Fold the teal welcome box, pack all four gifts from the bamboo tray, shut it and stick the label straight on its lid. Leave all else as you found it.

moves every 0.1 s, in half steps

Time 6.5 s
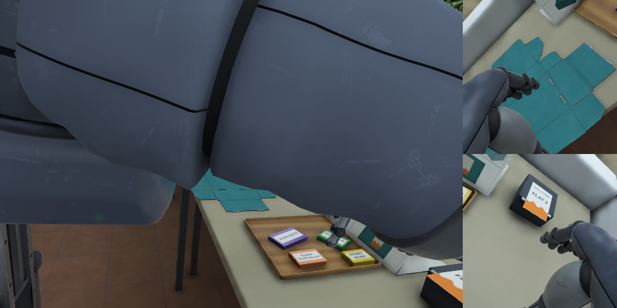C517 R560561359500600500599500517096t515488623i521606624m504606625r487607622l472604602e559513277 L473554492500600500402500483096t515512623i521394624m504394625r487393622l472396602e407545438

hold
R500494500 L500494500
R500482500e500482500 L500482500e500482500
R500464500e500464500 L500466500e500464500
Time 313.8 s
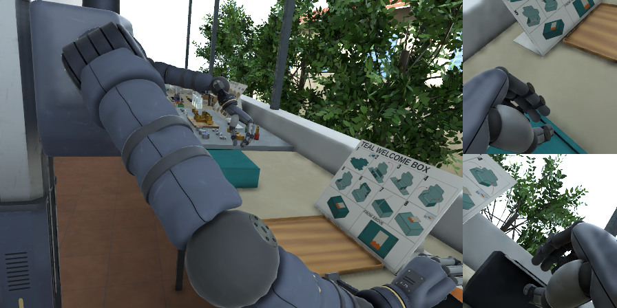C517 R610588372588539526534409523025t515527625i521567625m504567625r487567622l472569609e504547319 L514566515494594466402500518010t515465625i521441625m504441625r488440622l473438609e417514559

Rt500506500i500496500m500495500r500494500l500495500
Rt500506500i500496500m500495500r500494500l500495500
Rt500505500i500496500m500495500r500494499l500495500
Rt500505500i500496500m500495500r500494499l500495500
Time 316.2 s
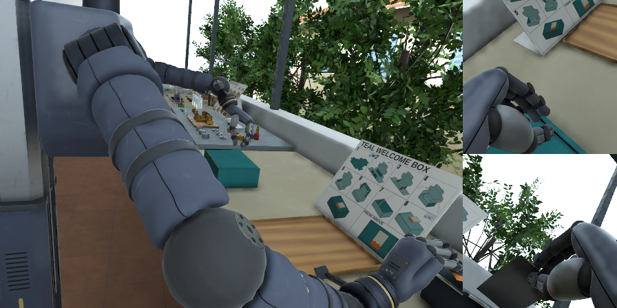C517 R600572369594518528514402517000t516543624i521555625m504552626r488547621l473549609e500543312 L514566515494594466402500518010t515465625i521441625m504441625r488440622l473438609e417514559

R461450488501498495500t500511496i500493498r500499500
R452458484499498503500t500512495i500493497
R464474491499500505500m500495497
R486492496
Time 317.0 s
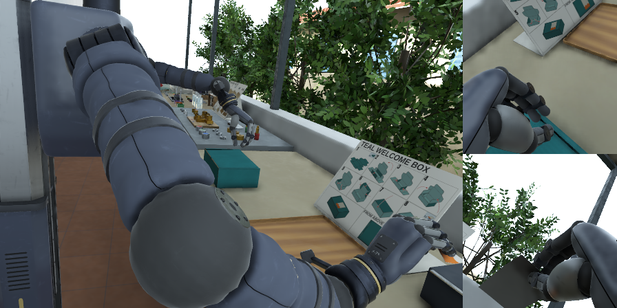C517 R592563366594518528514402517000t515543624i521554625m504552626r488546621l473549609e495534304 L514566515494594466402500518010t515465625i521441625m504441625r488440622l473438609e417514559

hold
R500498500i500491497m501494497
hold
Rt500514494
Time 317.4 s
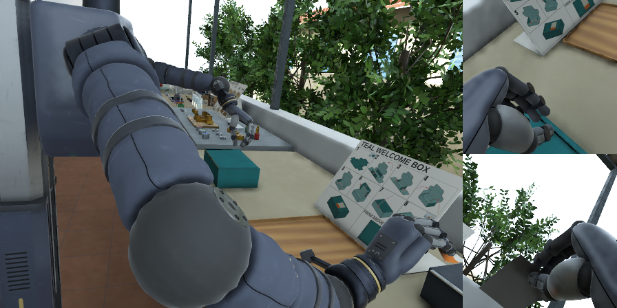C517 R592563366594518528514402517000t515543624i521554625m504552626r488546621l473549609e495534304 L514566515494594466402500518010t515465625i521441625m504441625r488440622l473438609e417514559

hold
hold
R485500541500508500500
R470502584501518502500
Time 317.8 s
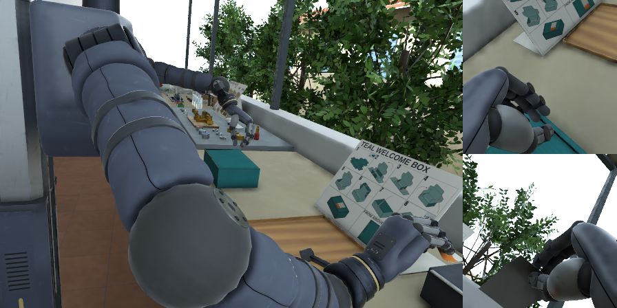C517 R591563369595518526514402516000t515543624i521554625m504552626r488546621l473549609e495535305 L514566514494594467402500518010t515465625i521441625m504441625r488440622l473438609e417514559

R462502605499520503500e514552536
R462502603499520503500e517558546
R464502602499520503500e517566557
R463502600500522504500e517572569
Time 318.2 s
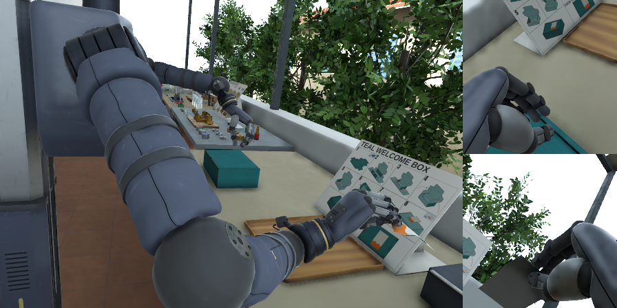C517 R583564391597520511518403514000t515543624i521554625m504552626r488546621l473549609e498548315 L514566515494594467402500518010t515465625i521441625m504441625r488440622l473438609e417514559

R463500600500522504500
R462502603499520503500
R462500603501520502500
R464502602501520502500e507562612
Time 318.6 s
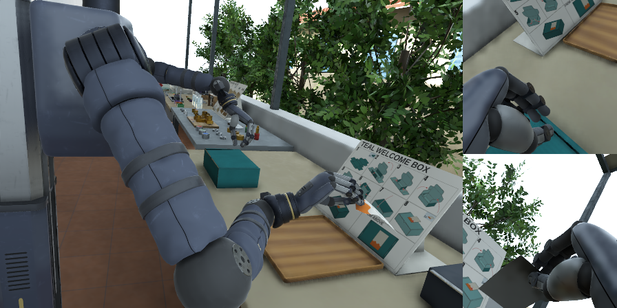C517 R575564412597523496523403510000t515543624i521554625m504552626r488546621l473549609e500564334 L514566515494594467402500518010t515465625i521441625m504441625r488440622l473438609e417514559

R464502602499520503500e505552617
R464502602499520503500e500544623
R464502602500520504500e493538627
R464500602499520503500e488526632
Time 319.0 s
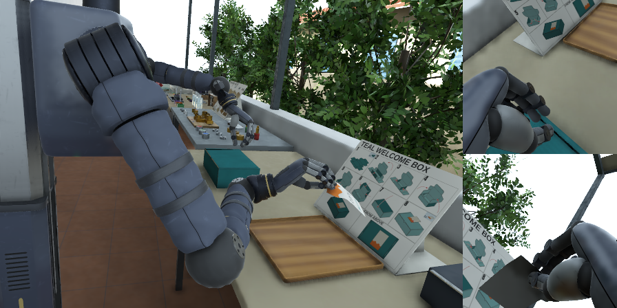C517 R567565433595525481526404506000t515543624i521554625m504552626r488546621l473549609e501574360 L514566515494594467402500518010t515465625i521441625m504441625r488440622l473438609e417514559

R464502602499520503500e484514632
R463502600500520504500e479502635
R463502600500520504500e478490633
R466502593500518504500e489472624
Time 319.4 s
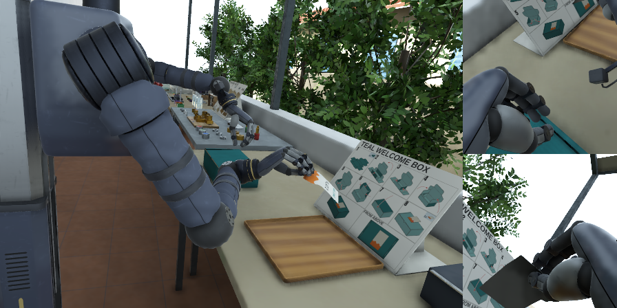C517 R560565452591527468529404502000t515543624i521554625m504552626r488546621l473549609e497575389 L514566515494594467402500518010t515465625i521441625m504441625r488440622l473438609e417514559

R479498559501512502500e498474577
R493498520
hold
hold
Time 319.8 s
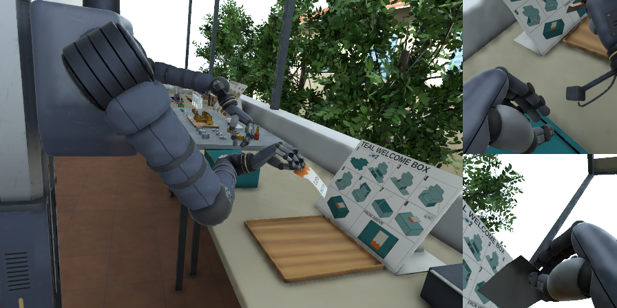C517 R557565462588528462530405500000t515543624i521554625m504552626r488546621l473549609e496572400 L514566515494594466402500518010t515465625i521441625m504441625r488440622l473438609e417514559

hold
hold
R501502502t499514495i499491496
R503502501
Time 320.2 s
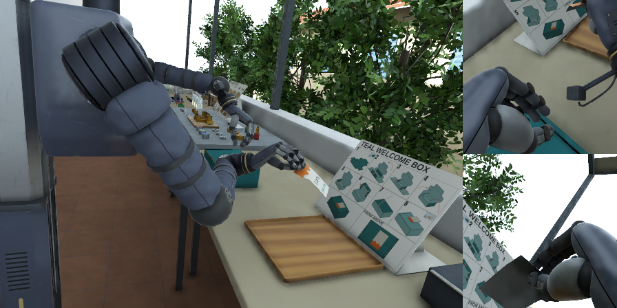C517 R557565462588528462530405500000t515543624i521554625m504552626r488546621l473549609e496572400 L514566515494594466402500518010t515465625i521441625m504441625r488440622l473438609e417514559

hold
hold
R500500500
hold
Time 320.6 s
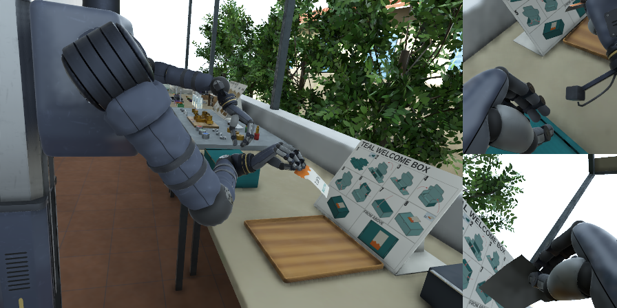C517 R557566462588528462530405500000t515543624i520554625m504552626r488546621l473549609e496572400 L514566515494594466402500518010t515465625i521441625m504441625r488440622l473438609e417514559

B500500503
B500500512
B500500525
B500500538
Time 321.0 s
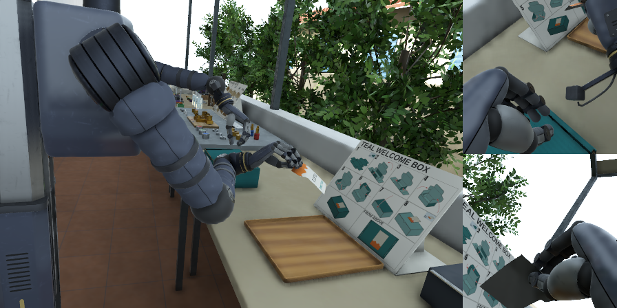C517 R555566468590528466530405501000t515543624i520554625m504552626r488546621l473549609e497572402 L510566519495594466401500514010t515465625i521440625m504441625r488440622l473438609e413514559

R498500504 L498500504 B500500549
L497500502 B500500559
R498498501 B500500567
L497498499 B500500573
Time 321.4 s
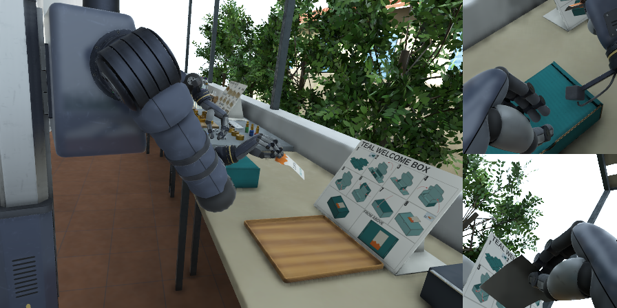C517 R546566489594528481529405506000t515543624i520554625m504552626r488546621l473549609e498572416 L493566532501594466400500498010t515465625i521441625m504441625r488440622l473438609e389514556

R498498501500498500500 B500500576
R498500501 L498500501 B500500577
L500500500 B500500576
B500500573
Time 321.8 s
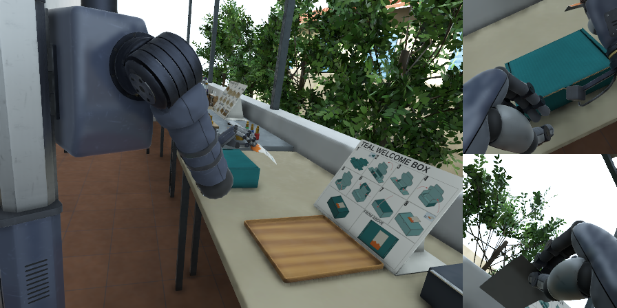C517 R523566519596528506527405514000t515543624i520554625m504552626r488546621l473549609e497572434 L461566547509594467404500473010t515465625i521441625m504441625r488440622l473438609e358514545

B500500568
B500500560
B500500550
R503500498 B500500539
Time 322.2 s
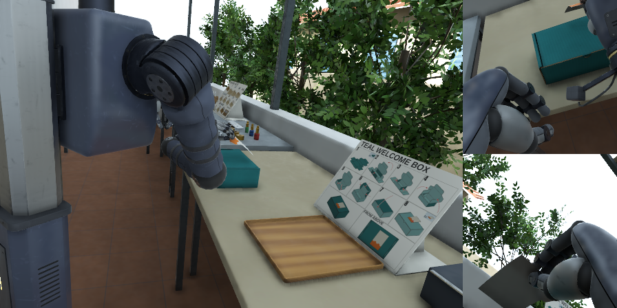C517 R505566535594528522524405518000t515543624i520554625m504552626r488546621l473549609e493572447 L439566552515594469410500457010t515465625i521441625m504441625r488440622l473438609e336514532

L503500498 B500500527
R503500498 B500500514
R503500498 L506500499
R503500498 L504500500
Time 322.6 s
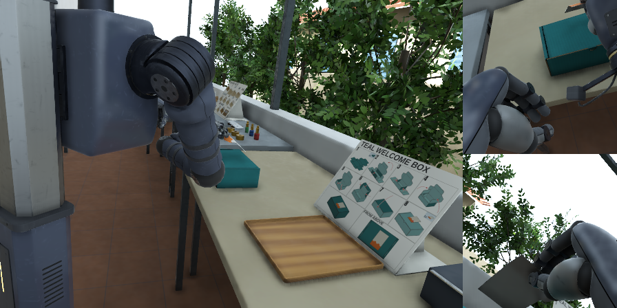C517 R501566538593528525523405519000t515543624i520554625m504552626r488546621l473549609e491572451 L434566553516594470411500454010t515465625i521440625m504441625r488440622l473438609e331514528

hold
hold
R497500499500502500500
hold
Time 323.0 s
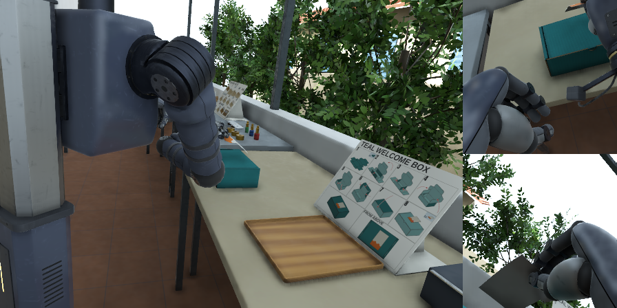C517 R501566537593528525524405519000t515543624i520554625m504552626r488546621l473549609e491572451 L434566553516594470411500454010t515465625i521440625m504441625r488440622l473438609e331514528

hold
R500502500t499513495i500490496 L506498503
R500514504496500498500e504494507 L537490525502502503500
R500528507492500498500e507490512 L573480546501502506500
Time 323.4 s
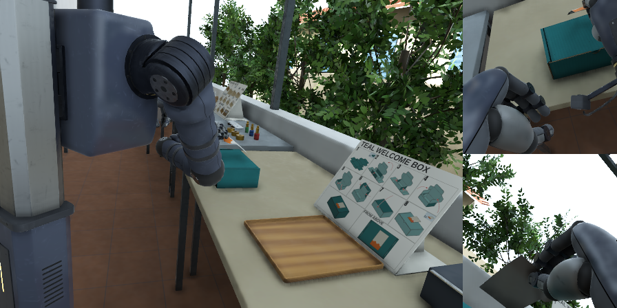C517 R500567538593527524522405520000t515543624i520554625m504552626r488546621l473549609e491571452 L439564556514594470411499455010t515465625i521441625m504441625r488440622l473438609e334515530

R504532507492500498500e504490511 L593476557502502508500
R503528505e500494507 L597480555502502508500
R500522500497500502500e500494507 L598486542502502508500
R496518498497502506500e499496505 L600494530502504508500
